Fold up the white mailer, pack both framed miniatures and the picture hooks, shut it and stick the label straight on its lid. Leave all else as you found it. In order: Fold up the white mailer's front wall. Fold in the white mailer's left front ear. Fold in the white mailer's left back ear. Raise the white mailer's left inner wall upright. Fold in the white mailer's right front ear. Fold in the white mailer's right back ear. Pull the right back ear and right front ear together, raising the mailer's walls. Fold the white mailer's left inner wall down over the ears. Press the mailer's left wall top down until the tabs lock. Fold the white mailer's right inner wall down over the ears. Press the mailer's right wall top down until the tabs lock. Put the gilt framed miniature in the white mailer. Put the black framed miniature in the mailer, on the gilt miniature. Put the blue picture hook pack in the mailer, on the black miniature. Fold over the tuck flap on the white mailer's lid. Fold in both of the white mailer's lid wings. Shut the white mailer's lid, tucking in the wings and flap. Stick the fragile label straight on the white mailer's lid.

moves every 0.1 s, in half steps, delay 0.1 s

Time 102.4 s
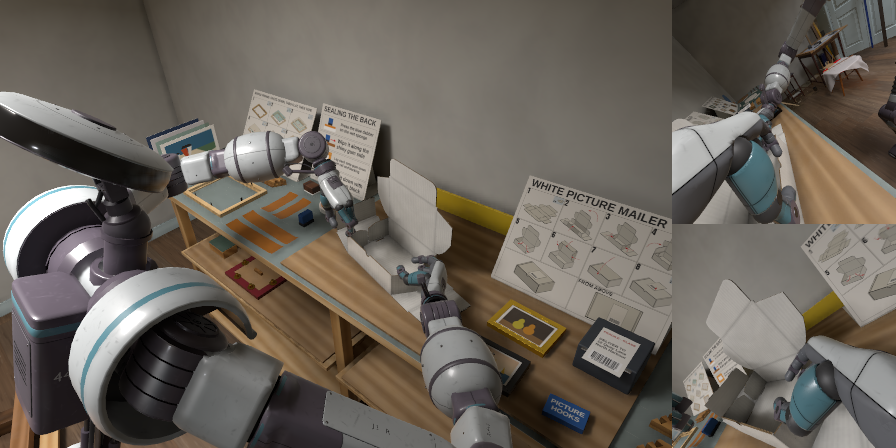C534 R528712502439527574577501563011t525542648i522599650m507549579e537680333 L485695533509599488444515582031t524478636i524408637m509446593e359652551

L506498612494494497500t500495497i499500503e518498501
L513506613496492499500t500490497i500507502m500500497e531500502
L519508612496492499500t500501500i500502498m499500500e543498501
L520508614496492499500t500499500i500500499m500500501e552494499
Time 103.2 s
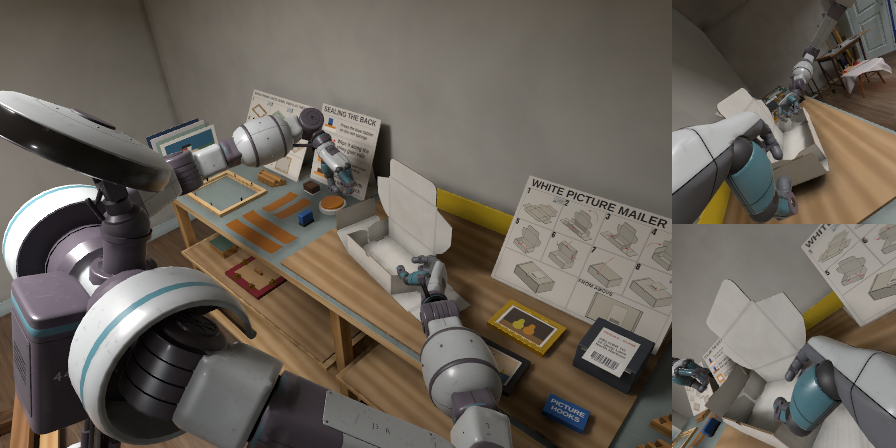C534 R528712502439527574577501563011t525542648i522599650m507549579e537680333 L489697578516597480438526574019t524469633i525414634m508446592e377653550

L512612519497498497500e529544483
L510610504497498497500e522546482
L507576498
hold
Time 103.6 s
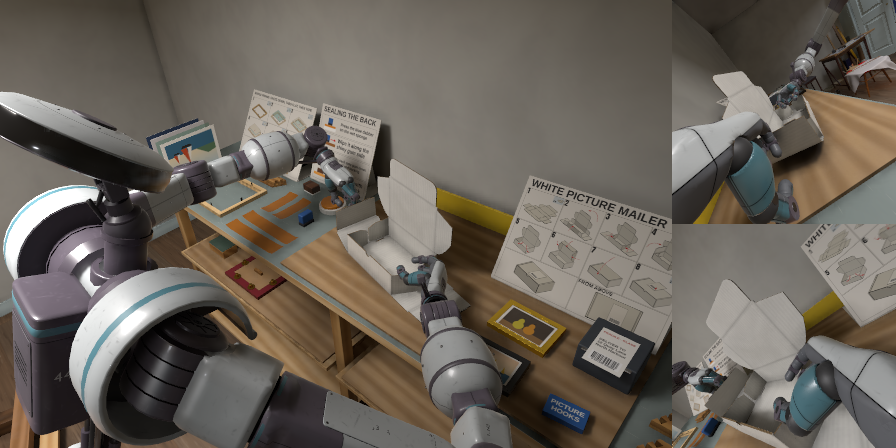C534 R528712502439527574577501563011t525542648i522599650m507549579e537680333 L490717581519595477438530572025t524473633i525410635m508446593e383661547

L503506503
hold
hold
hold
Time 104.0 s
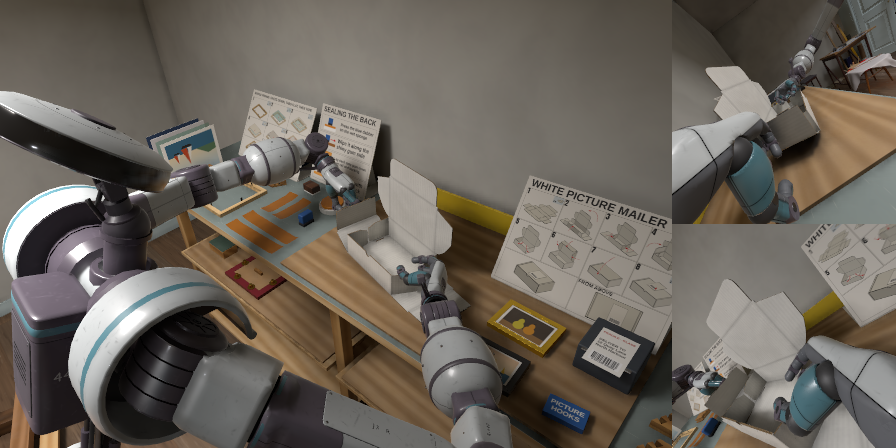C534 R528712502439527574577501563011t525542648i522599650m507549579e537679333 L490718581519596478438529572025t524473633i525410635m508446593e382661547

hold
L506506503
hold
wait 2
L511530491499502499500
